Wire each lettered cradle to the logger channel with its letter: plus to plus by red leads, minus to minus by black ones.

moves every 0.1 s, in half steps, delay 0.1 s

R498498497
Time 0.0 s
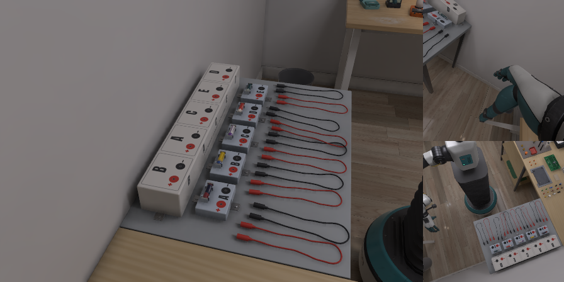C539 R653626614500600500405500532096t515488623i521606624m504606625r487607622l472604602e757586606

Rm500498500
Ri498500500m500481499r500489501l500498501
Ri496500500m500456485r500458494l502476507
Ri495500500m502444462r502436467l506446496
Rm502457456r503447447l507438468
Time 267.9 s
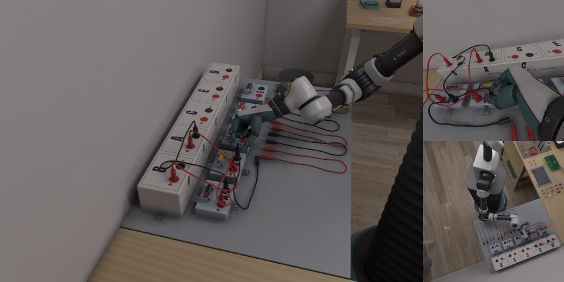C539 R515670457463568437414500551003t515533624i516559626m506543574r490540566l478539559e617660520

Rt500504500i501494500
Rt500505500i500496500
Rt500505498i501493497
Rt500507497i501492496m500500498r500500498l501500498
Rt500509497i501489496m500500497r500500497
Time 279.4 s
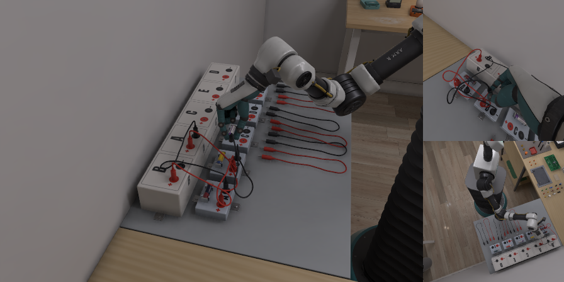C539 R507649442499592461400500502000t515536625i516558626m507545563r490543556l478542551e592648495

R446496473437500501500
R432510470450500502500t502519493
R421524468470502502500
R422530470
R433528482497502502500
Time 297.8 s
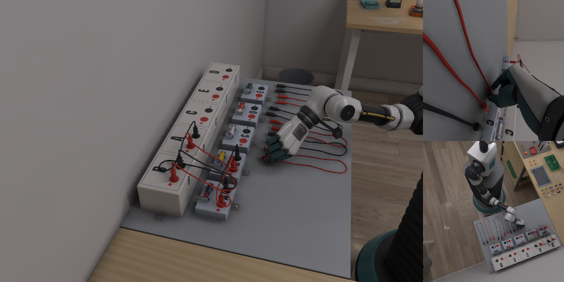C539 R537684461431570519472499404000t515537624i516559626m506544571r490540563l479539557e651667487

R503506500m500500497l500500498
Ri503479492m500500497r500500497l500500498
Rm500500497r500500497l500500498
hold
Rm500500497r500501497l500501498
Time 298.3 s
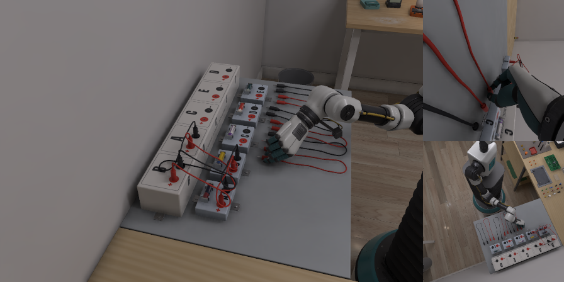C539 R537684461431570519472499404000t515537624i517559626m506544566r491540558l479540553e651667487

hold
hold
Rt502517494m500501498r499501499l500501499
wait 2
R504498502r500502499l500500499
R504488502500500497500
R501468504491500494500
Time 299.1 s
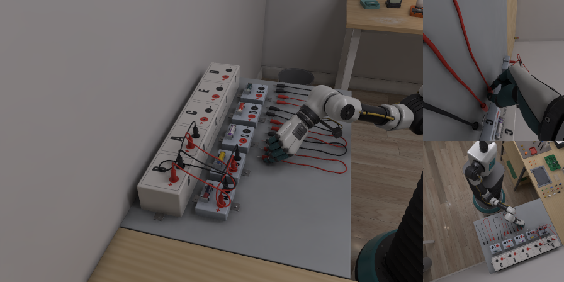C539 R537683462432571519472499404000t515537624i518558626m506545563r490543556l478542551e650667487

R497450510477500489500t503515495i501483494
R493448517461502484500t503510497i500488496
R491460521449506477500t502509498i500490497
R488468524445508475500t501511497i501488496
R486474522445512475500t500509497i501490497
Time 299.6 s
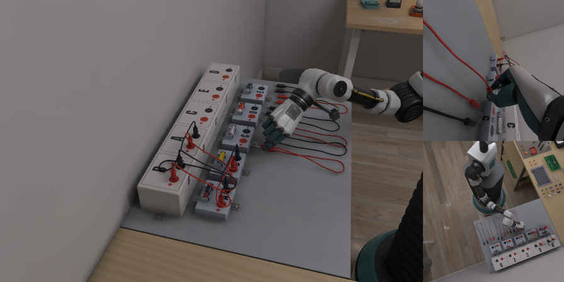C539 R535674466446584491465468412001t516536625i516559626m506545563r490543556l478542551e643662502

R488478521447516474500
R489484523447518474500r500500501l501500501
R489486523447520474500m500500501
R489490523450524472500
R490492520453528472500
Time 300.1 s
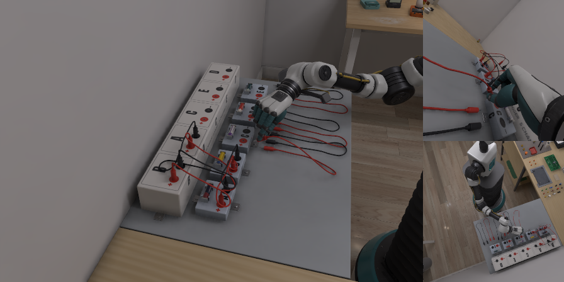C539 R532671470461584462442446439001t516536625i516559626m506545563r490543557l479542552e641658516

R491494519456530473500
R491494519457534472500
R490494520459536470500
R491494519461538469500
R491496519463540470500
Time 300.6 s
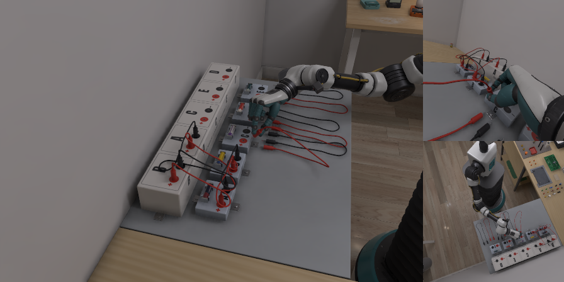C539 R529670475467575442416449482001t516536625i516559626m506545564r490543557l479542552e644659518

R493494517468542469500t500511497i502489497
R493494517469542468500
R492492516473544465500
R491492514475546466500t501512496i502487495m500500499r500500499l500500499
R488492511480548465500t501514495i502485494
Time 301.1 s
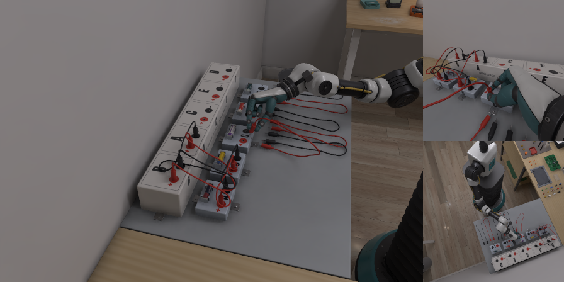C539 R526669480464569437407480531001t516536625i516558626m506545563r490543556l478542551e645661512

R487494507483546466500t501516494i502484494
R483498493487534472500t502518494i503483494
R479502481493520483500t502519493i504481493
R483500480t502516494i503484494
R491498484500504497500t501511496i501488496
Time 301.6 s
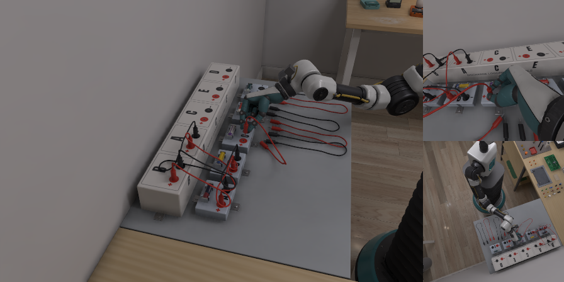C539 R522670478463570439414499551000t515537624i519558627m506545563r490543556l478542551e639660501

R499498491t501509497i499490496
Ri500490497
Ri501491497m500500501
Rl500500501
hold
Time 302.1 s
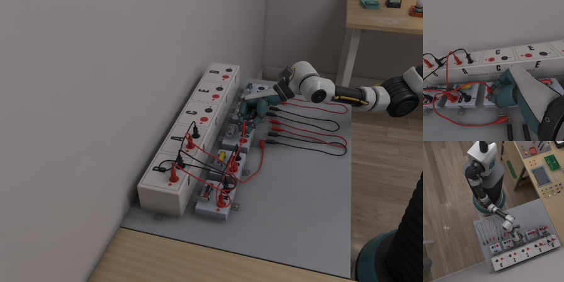C539 R521670477463570439415500552001t515536624i516559626m507545563r490543556l478542551e638660499

hold
hold
hold
hold
R502504499500498503500
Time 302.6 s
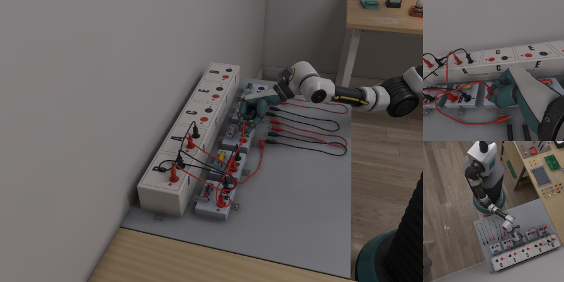C539 R521670477463570439415500552001t515536624i516559626m507545564r490543556l478542552e638660499

R501510502498498504500
R501512502497500502500
R502506499
R503504498
R503502498
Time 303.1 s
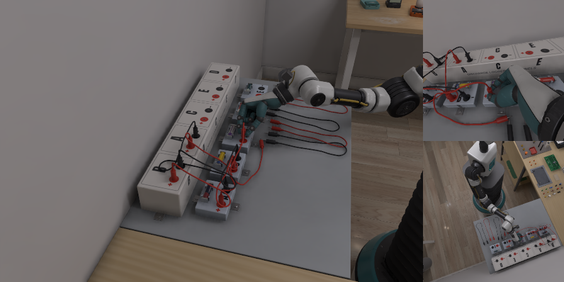C539 R521673477462569438414499552001t515536624i516559626m507545564r490543556l478542552e639660500

R502500499
hold
hold
hold
hold
R502498499
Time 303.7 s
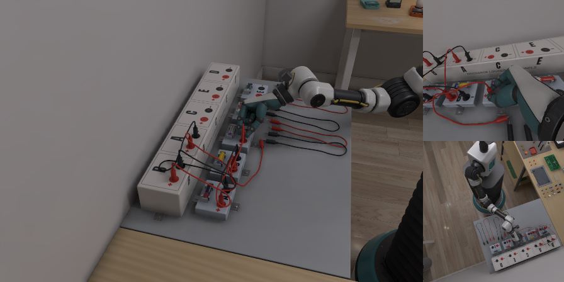C539 R521673477462569438414499552001t516536624i516559626m507545564r490543556l478542552e639660500

hold
hold
hold
R500500500501484504500t500512496i502488496
R498504501500468507500t500513496i502487496m500500499
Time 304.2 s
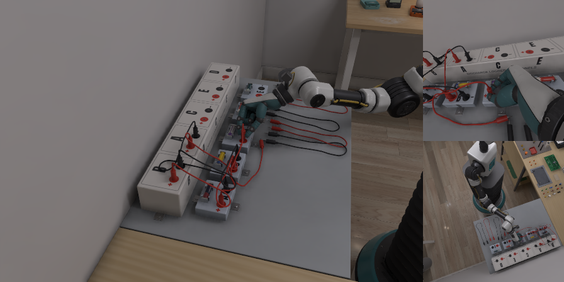C539 R521674477464568437412498548001t516536624i516559626m507545564r490543556l478542552e639660501

R497504502499462506500t500514495i502486495l500500499
R497502502498466501500t500516494i503483494
R502502499500492500500t500519493i503481493
R506502495502520499500t500521492i504479491
R510502493500536500500t500523491i504476490
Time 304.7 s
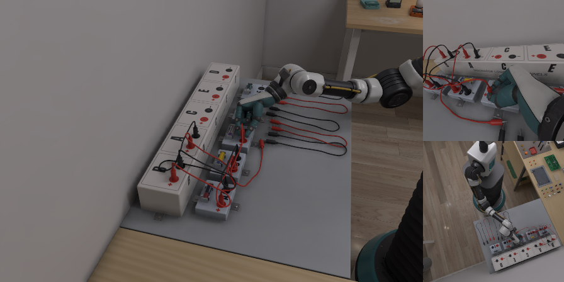C539 R520674477471568432407496536000t517537624i516558626m507545563r490543556l478542551e637658505

R508502494500534500500t501525490i505474489
R503502498500508500500
R500502500500486500500t500524490
R501504502500496500500i505473488
R505504496500518500500
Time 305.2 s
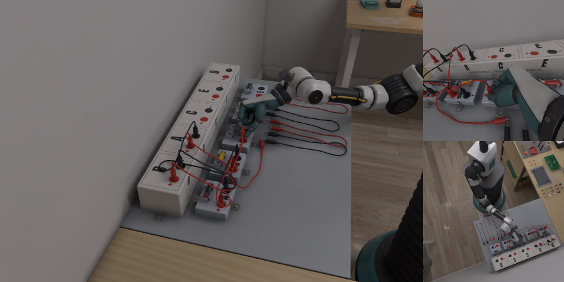C539 R520674477464567435411496545000t517538624i516558626m507545563r490543556l478542551e639660503

R507502493502520499500
hold
hold
hold
hold
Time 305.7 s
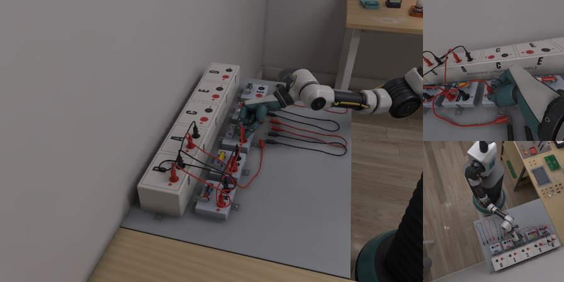C539 R521674477460568438414496551000t516538624i516558626m507545563r490543556l478542551e640661500

R503506500499486508500t500526489i505472487
R501506502497470517500t501526488i506471486
R501506504497462512500t500526488
R500504503499466506500
R500500500500492503500
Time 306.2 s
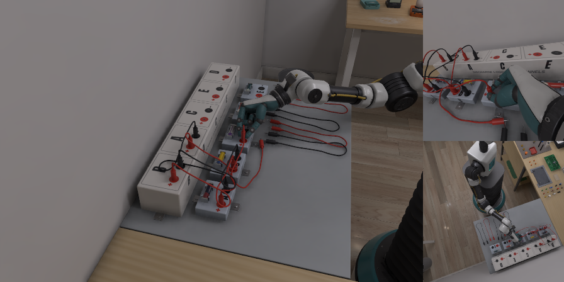C539 R520675477470563429405489530000t517537624i516558626m507545563r490543556l478542551e639659508

R505500496500520500500
R509500491500536500500
R507500493500534500500
R504500495500510500500
R500500500500486500500
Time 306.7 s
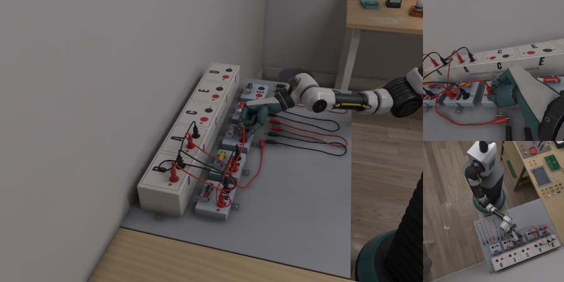C539 R521675477457563435412489547000t516538624i516558626m507545563r490543556l478542551e643662502

R500502500500496500500
R503500498500518500500
R505500494500520500500
hold
hold
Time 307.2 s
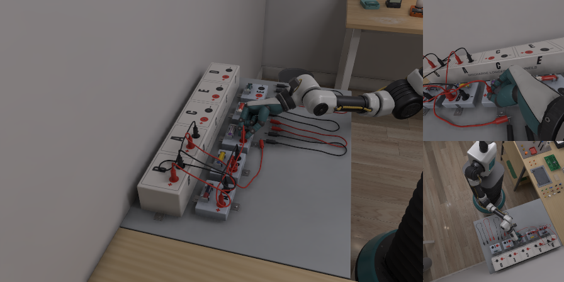C539 R521675477454563437415489551000t516538624i516558626m507545563r490543556l478542551e643663501

hold
Rt499514495i502485494
Rt499500500i500500501
Rt500498500i500502500
Rt500496500i500503500
